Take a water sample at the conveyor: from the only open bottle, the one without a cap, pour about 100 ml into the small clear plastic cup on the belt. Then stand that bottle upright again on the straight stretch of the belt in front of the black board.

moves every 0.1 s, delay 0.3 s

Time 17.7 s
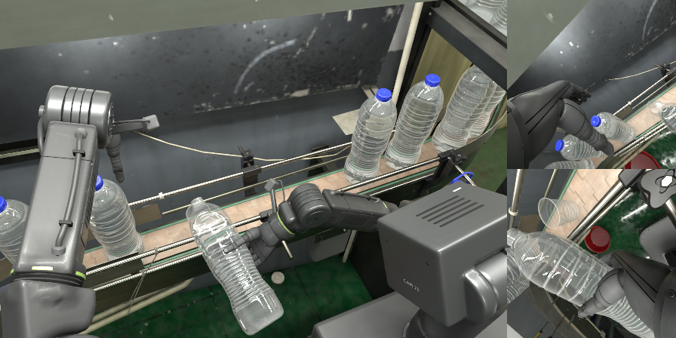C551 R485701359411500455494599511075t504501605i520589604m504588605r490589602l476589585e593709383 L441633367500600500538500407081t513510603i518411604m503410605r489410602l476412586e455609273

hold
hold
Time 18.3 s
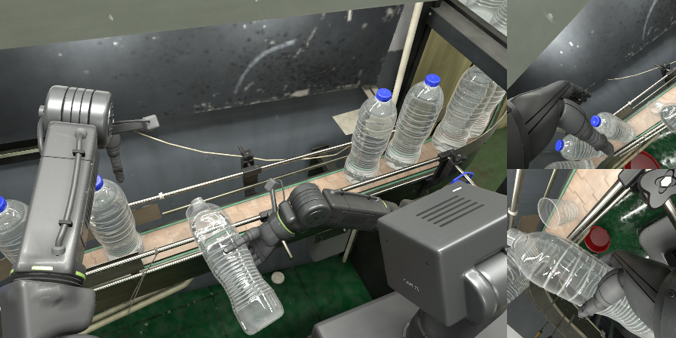C551 R485701359411500455494599511075t504502605i520589604m504588605r490589602l476589585e593709383 L441633367500600500538500407081t513510603i518411604m503410605r489410602l476412586e455610273

hold
hold
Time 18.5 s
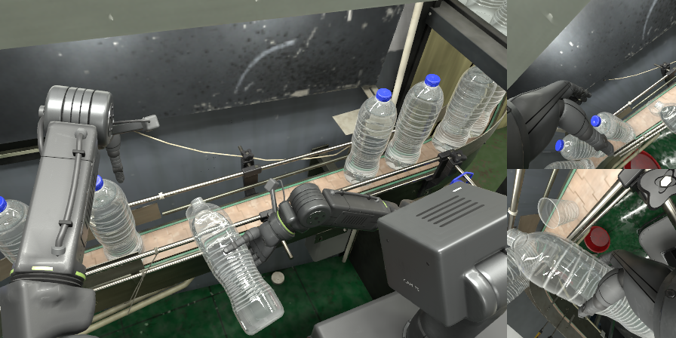C551 R485701359411500455494599512075t504502605i520589604m504588605r490589602l476589585e593709383 L441633367500600500538500407081t513510603i518411604m503410605r489410602l476412586e455610273

hold
hold
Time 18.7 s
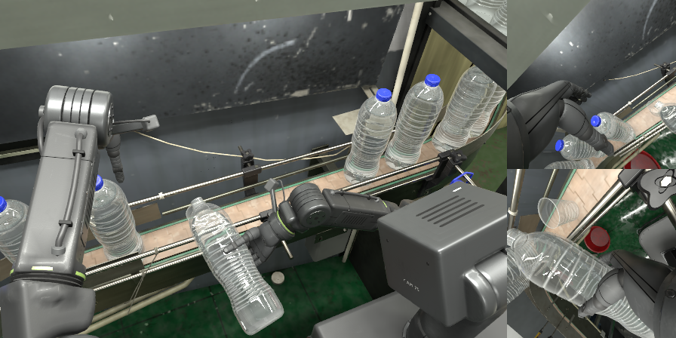C551 R485701359411500455494599511075t504502605i520589604m504588605r490589602l476589585e593709383 L441633367500600500538500407081t513510603i518411604m503410605r489410602l476412586e455610273

hold
hold
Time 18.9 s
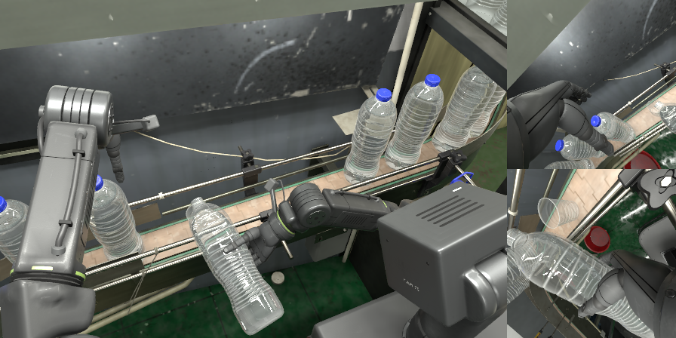C551 R485701359411500455494599511075t504502605i520589604m504588605r490589602l476589585e593709383 L441633367500600500538500407081t513510603i518411604m503410605r489410602l476412586e455610273

hold
hold
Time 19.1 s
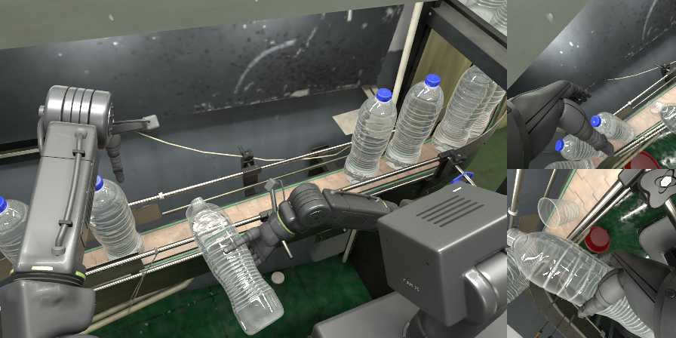C551 R485701359411500455494599511075t504502605i520589604m504588605r490589602l476589585e593709383 L441633367500600500538500407081t513510603i518411604m503410605r489410602l476412586e455610273

hold
hold
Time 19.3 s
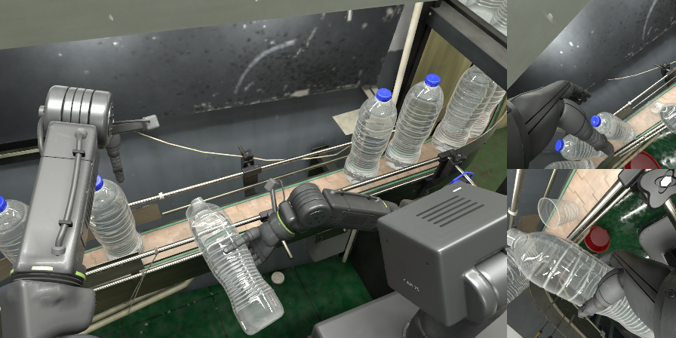C551 R485701359411500455494599511075t504502605i520589604m504588605r490589602l476589585e593709383 L441633367500600500538500407081t513510603i518411604m503410605r489410602l476412586e455610273

hold
hold
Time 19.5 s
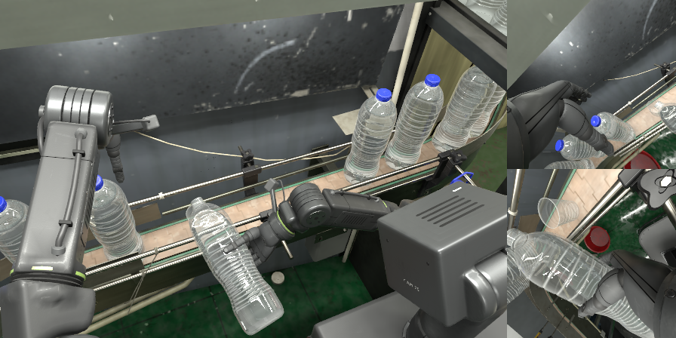C551 R485701359411500455494599511075t504502605i520589604m504588605r490589602l476589585e593709383 L441633367500600500538500407081t513510603i518411604m503410605r489410602l476412586e455610273

hold
hold
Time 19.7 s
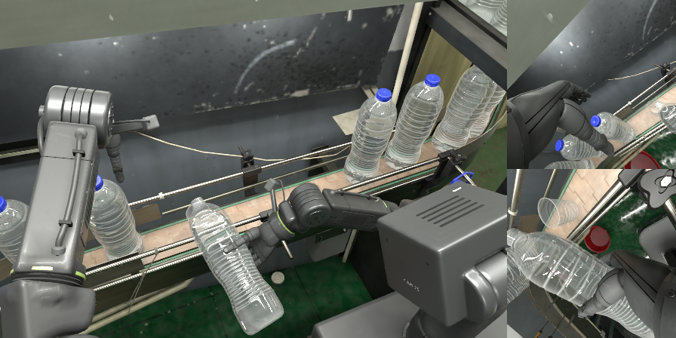C551 R485701359411500455494599511075t504502605i520589604m504588605r490589602l476589585e593709383 L441633367500600500538500407081t513510603i518411604m503410605r489410602l476412586e455610273

R503496501497499498500
R504495503496499498500
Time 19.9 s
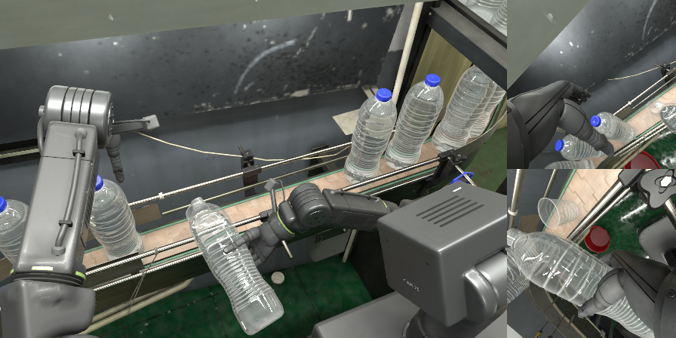C551 R485701359411500455494599511075t504502605i520589604m504588605r490589602l476589585e593709383 L441633367500600500538500407081t513510603i518411604m503410605r489410602l476412586e455610273

R505494504495500497500
R506495504494500497500
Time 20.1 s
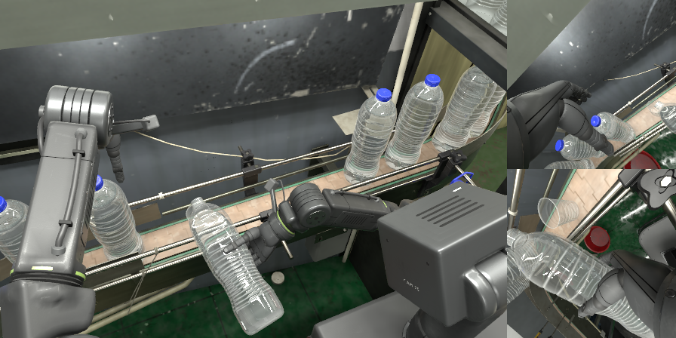C551 R485701359411500454494599511075t504502605i520589604m504588605r490589602l476589585e593709383 L441633367500600500538500407081t513510603i518411604m503410605r489410602l476412586e455610273

R505496502494500497500
R503497501494500497500
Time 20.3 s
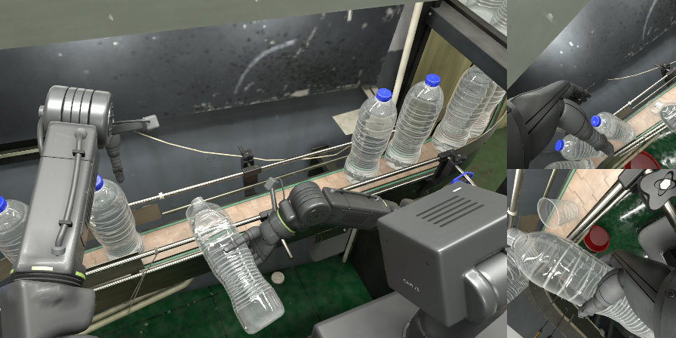C551 R486700360411500454495599510075t504502605i520589604m504588605r490589602l476589585e593708383 L441633367500600500538500407081t513510603i518411604m503410605r489410602l476412586e455610273

R502497499495500497500
R501497499496500497500
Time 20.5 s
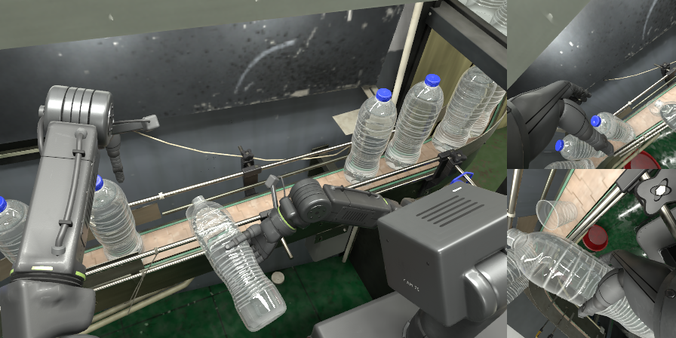C551 R486700360411500454496600507075t504502605i520589604m504588605r490589602l476589585e593708384 L441633367500600500538500407081t513510603i518411604m503410605r489410602l476412586e455609273

R501497499496500498500
R502497499
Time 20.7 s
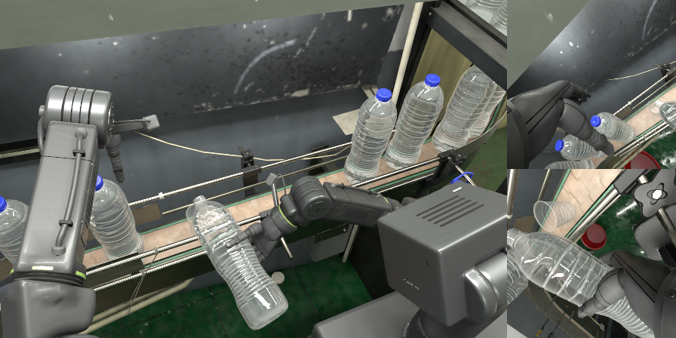C551 R487699361411500454498600504075t504502605i520589604m504588605r490589602l476589585e593708384 L441633367500600500538500407081t513510603i518411604m503410605r489410602l476412586e455610273

hold
hold
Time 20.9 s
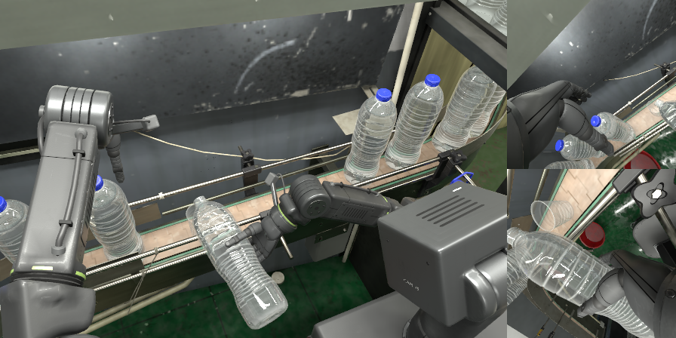C551 R487699361411500454499600502075t505502605i520590604m504588605r490589602l476589585e593708384 L441633367500600500538500407081t513510603i518411604m503410605r489410602l476412586e455610273

hold
hold
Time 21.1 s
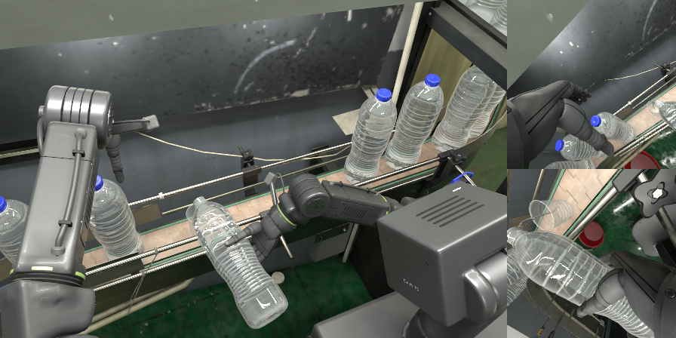C551 R487699361411500454499600501075t506502605i520590604m504588605r490589602l476589585e593708384 L441633367500600500538500407081t513510603i518411604m503410605r489410602l476412586e455610273

hold
hold
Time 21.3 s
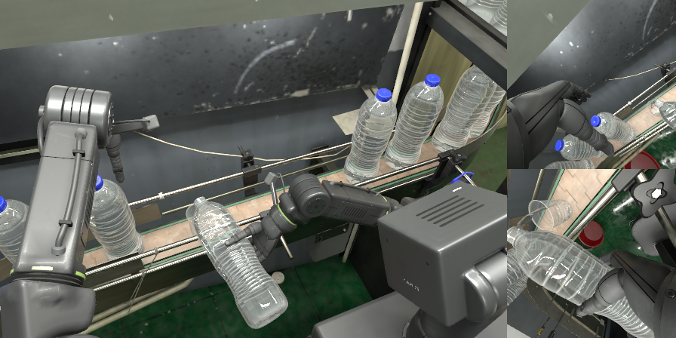C551 R487699361411500454499600501075t506502605i520590604m504588605r490589602l476589585e593708384 L441633367500600500538500407081t513510603i518411604m503410605r489410602l476412586e455610273

hold
hold
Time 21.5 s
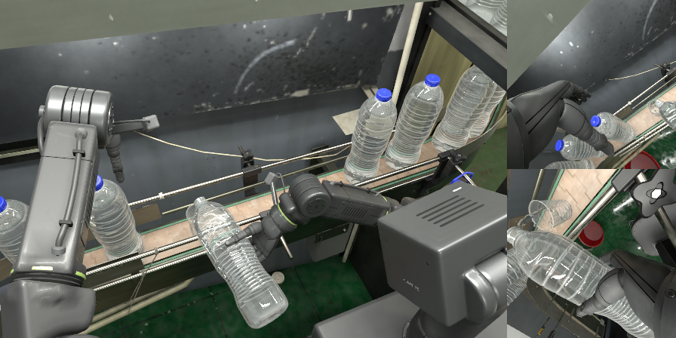C551 R487699361411500454499600501075t506502605i520590604m504588605r490589602l476589585e593708384 L441633367500600500538500407081t513510603i518411604m503410605r489410602l476412586e455610273

hold
hold
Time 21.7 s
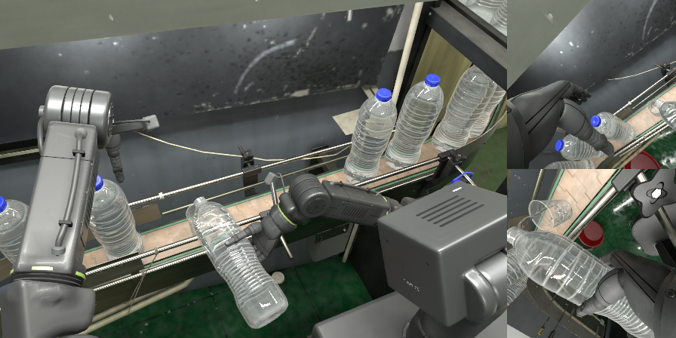C551 R487699361411500454499600501075t506502605i520590604m504588605r490589602l476589585e593708384 L441633367500600500538500407081t513510603i518411604m503410605r489410602l476412586e455610273

hold
hold
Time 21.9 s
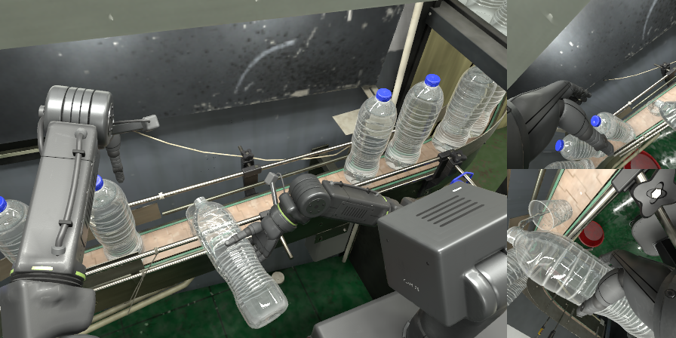C551 R487699361411500454499600501075t506502605i520590604m504588605r490589602l476589585e593708384 L441633367500600500538500407081t513510603i518411604m503410605r489410602l476412586e455610273

R501498499501500500500
R502498499503500501500
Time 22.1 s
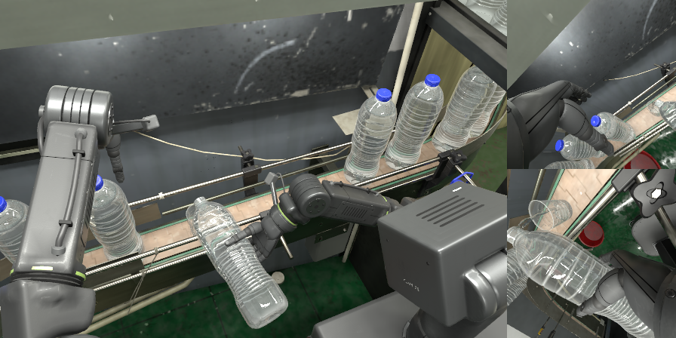C551 R487699361411500454499600501075t506502605i520590604m504588605r490589602l476589585e593708384 L441633367500600500538500407081t513510603i518411604m503410605r489410602l476412586e455610273

R502498499504500502500
R502498499504500502500
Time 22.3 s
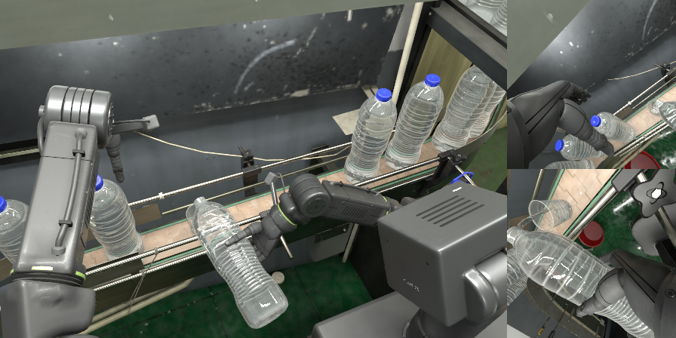C551 R487699361411500454499600501075t506502605i520590604m504588605r490589602l476589585e593708384 L441633367500600500538500407081t513510603i518411604m503410605r489410602l476412586e455610273

hold
hold
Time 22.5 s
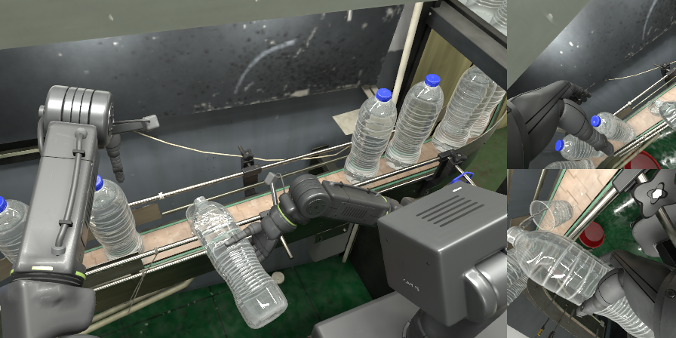C551 R487699361411500454498600504075t506501605i520590604m504588605r490589602l476589585e593708384 L441633367500600500538500407081t513510603i518411604m503410605r489410602l476412586e455610273

hold
hold
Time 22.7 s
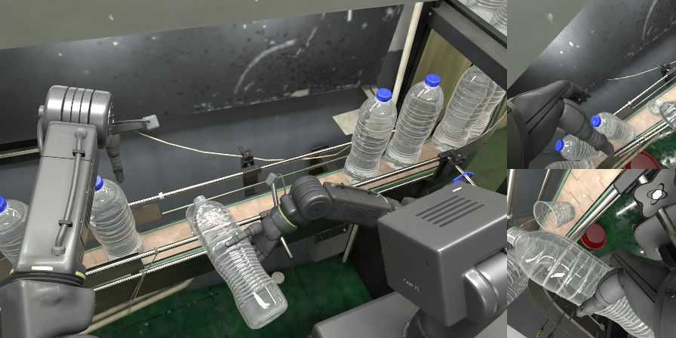C551 R487699361411500454497600507075t506502605i520590604m504588605r490589602l476589585e593708384 L441633367500600500538500407081t513510603i518411604m503410605r489410602l476412586e455610273

hold
hold
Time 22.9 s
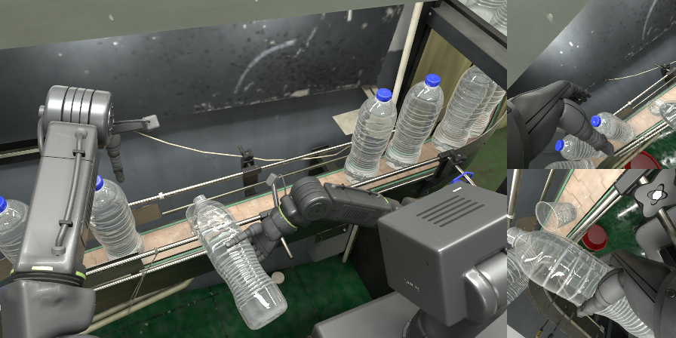C551 R487699361411500454496600507075t505502605i520590604m504588605r490589602l476589585e593708384 L441633367500600500538500407081t513510603i518411604m503410605r489410602l476412586e455610273

hold
hold
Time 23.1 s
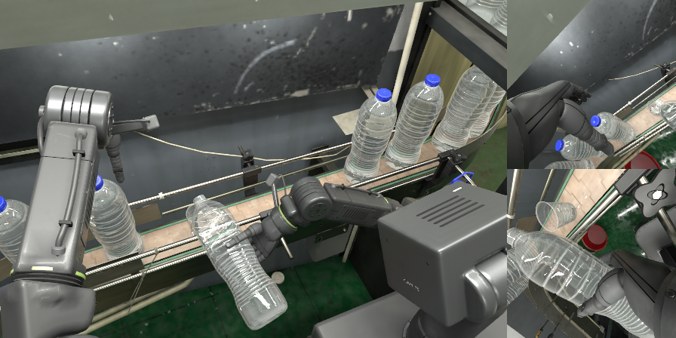C551 R487700361411500454496600508075t505502605i520590604m504588605r490589602l476589585e593708384 L441633367500600500538500407081t513510603i518411604m503410605r489410602l476412586e455610273

hold
hold
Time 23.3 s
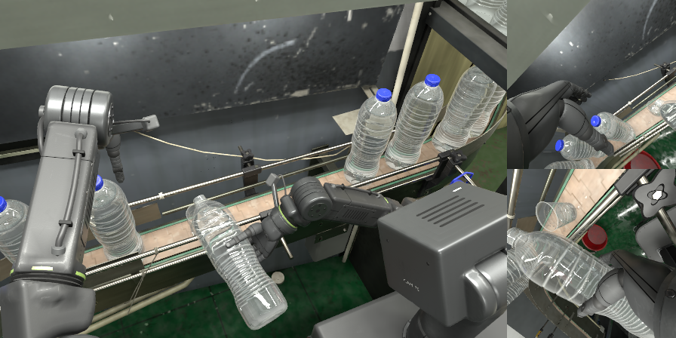C551 R487700361411500454496600507075t505502605i520590604m504588605r490589602l476589585e593708384 L441633367500600500538500407081t513510603i518411604m503410605r489410602l476412586e455610273

hold
hold
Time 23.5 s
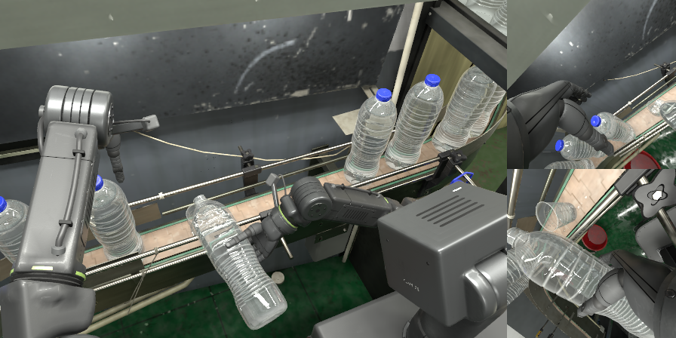C551 R487700361411500454496600507075t505502605i520590604m504588605r490589602l476589585e593708384 L441633367500600500538500407081t513510603i518411604m503410605r489410602l476412586e455610273

hold
hold
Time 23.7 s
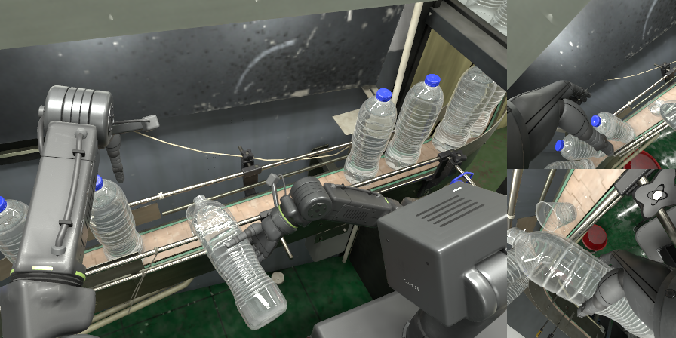C551 R487700361411500454496600507075t505502605i520590604m504588605r490589602l476589585e593708384 L441633367500600500538500407081t513510603i518411604m503410605r489410602l476412586e455610273

hold
hold
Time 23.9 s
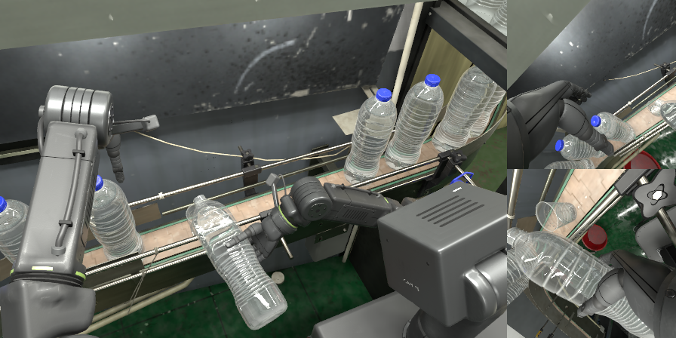C551 R487699361411500454496600507075t505502605i520590604m504588605r490589602l476589585e593708384 L441633367500600500538500407081t513510603i518411604m503410605r489410602l476412586e455610273

hold
hold
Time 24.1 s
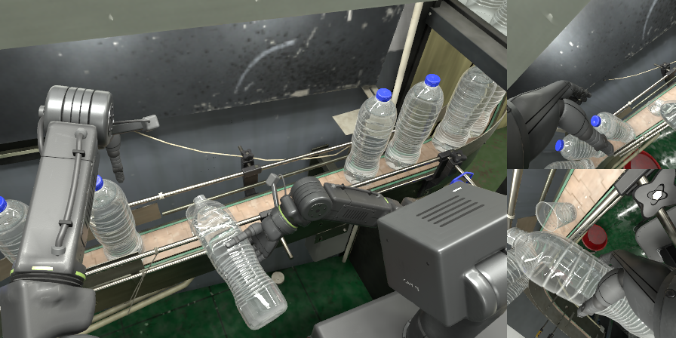C551 R487700361411500454496600507075t505502605i520590604m504588605r490589602l476589585e593708384 L441633367500600500538500407081t513510603i518411604m503410605r489410602l476412586e455610273

hold
hold
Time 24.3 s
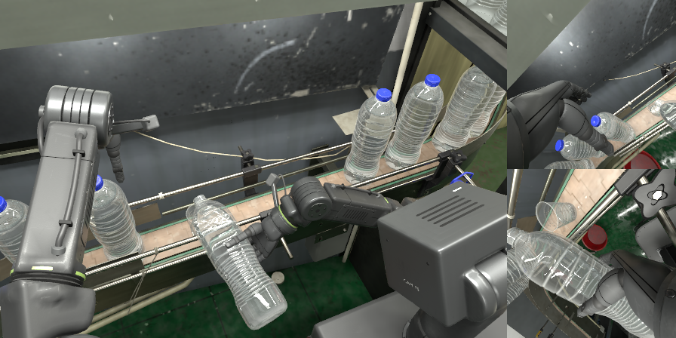C551 R487700361411500454496600507075t505502605i520590604m504588605r490589602l476589585e593708384 L441633367500600500538500407081t513510603i518411604m503410605r489410602l476412586e455610273

hold
hold
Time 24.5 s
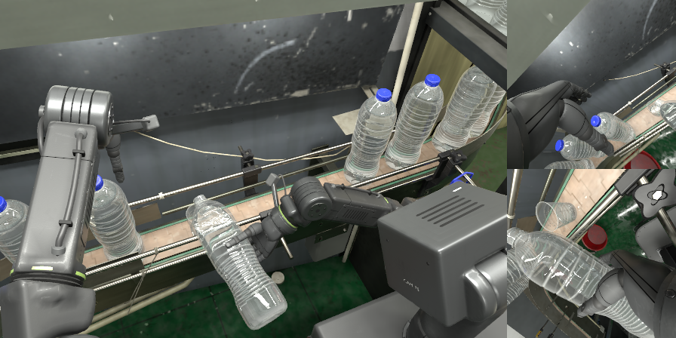C551 R487700361411500454496600507075t505502605i520590604m504588605r490589602l476589585e593708384 L441633367500600500538500407081t513510603i518411604m503410605r489410602l476412586e455610273

hold
hold
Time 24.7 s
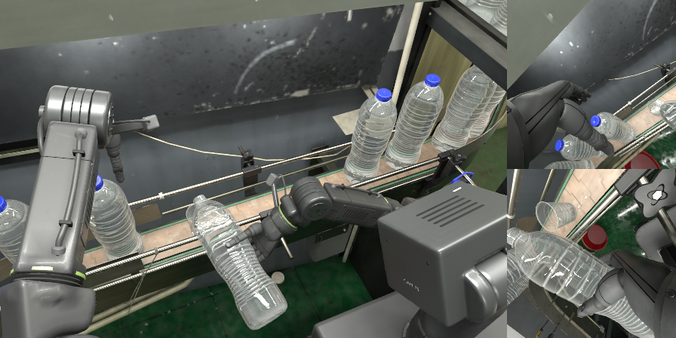C551 R487700361411500454496600507075t505502605i520590604m504588605r490589602l476589585e593708384 L441633367500600500538500407081t513510603i518411604m503410605r489410602l476412586e455610273

hold
hold
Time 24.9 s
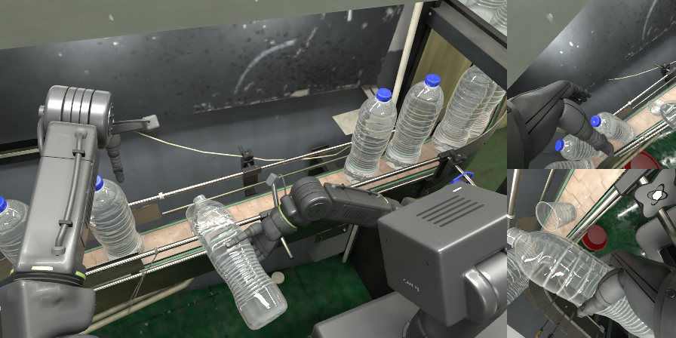C551 R487700361411500454496600507075t505502605i520590604m504588605r490589602l476589585e593708384 L441633367500600500538500407081t513510603i518411604m503410605r489410602l476412586e455610273

hold
hold
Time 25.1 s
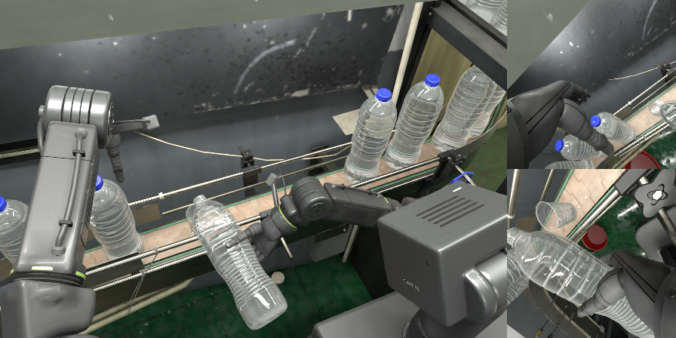C551 R487700361411500454496600507075t505502605i520590604m504588605r490589602l476589585e593708384 L441633367500600500538500407081t513510603i518411604m503410605r489410602l476412586e455610273

R502497498497500498500
R502497498495500497500
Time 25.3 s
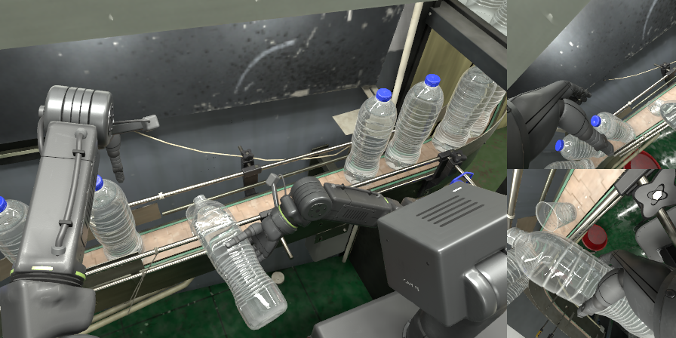C551 R487700361411500454496600507075t505502605i520590604m504588605r490589602l476589585e593708384 L441633367500600500538500407081t513510603i518411604m503410605r489410602l476412586e455610273

R503497497494500497500
R503497497494500497500
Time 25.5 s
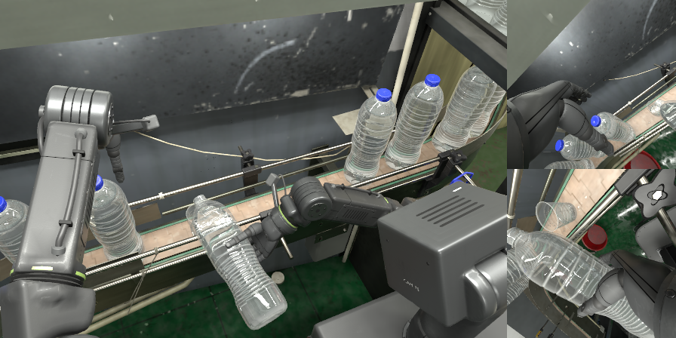C551 R487700361411500454496600507075t505502605i520590604m504588605r490589602l476589585e593708384 L441633367500600500538500407081t513510603i518411604m503410605r489410602l476412586e455610273

R503497497495500498500
R502497498496500498500
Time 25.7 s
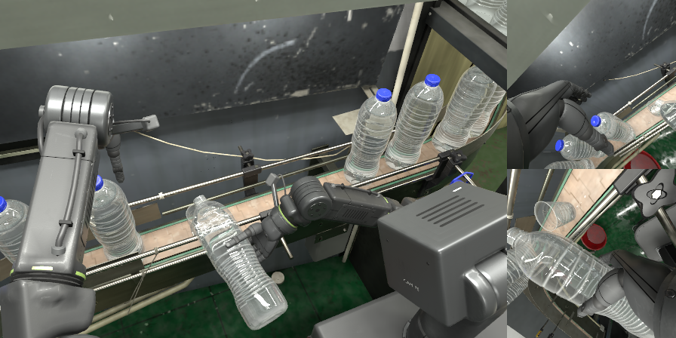C551 R487699360411500454498600505075t505502605i520590604m504588605r490589602l476589585e593708384 L441633367500600500538500407081t513510603i518411604m503410605r489410602l476412586e455610273

hold
R501497499498500499500
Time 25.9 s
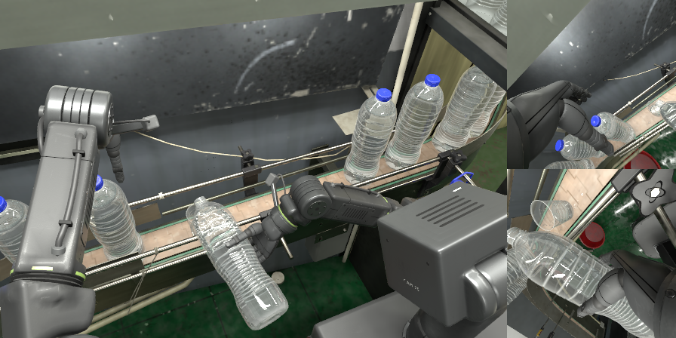C551 R487699360411500454499600502075t505502605i520590604m504588605r490589602l476589585e593708384 L441633367500600500538500407081t513510603i518411604m503410605r489410602l476412586e455610273

hold
R502497499
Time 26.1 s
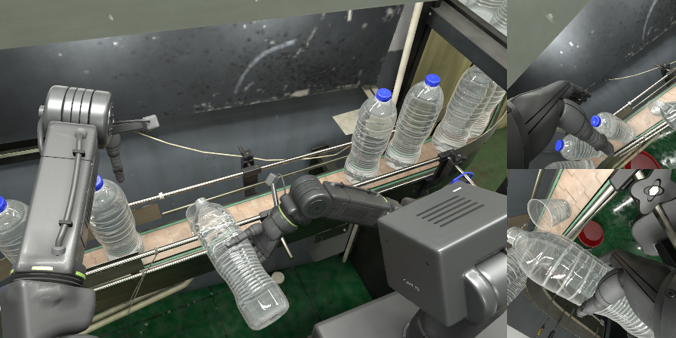C551 R487699360411500454500600500075t506502605i520590604m504588605r490589602l476589585e593708383 L441633367500600500538500407081t513510603i518411604m503410605r489410602l476412586e455610273

hold
hold
